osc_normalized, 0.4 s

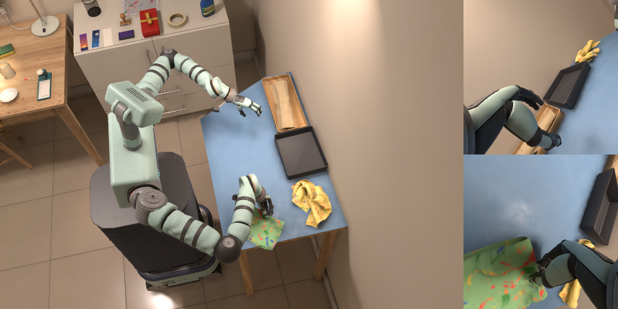R 487 -234 29, 7 -68 -73, 57 63 -53, 0, tips 12 29 105, 18 43 106, 3 41 106. L 516 198 133, 31 -14 -94, -85 40 -34, 58, tips 13 -4 104, 18 -74 105, 3 -74 105. Base. Camera 353 -902 1616, 2 53 -85, 98 -19 -9

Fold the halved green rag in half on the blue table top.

[0.000, 0.000, 0.000, 0.000, 0.000, 0.000, 0.41, 0.000, -0.076, 0.006, 0.004, 0.081, -0.001, -0.001, 0.074, -0.001, 0.000, 0.000, 0.000, 0.000, 0.000, 0.000, -0.43, 0.000, 0.000, 0.000, 0.000, 0.000, 0.000, 0.000, 0.000, 0.000, 0.000, 0.000, 0.000]
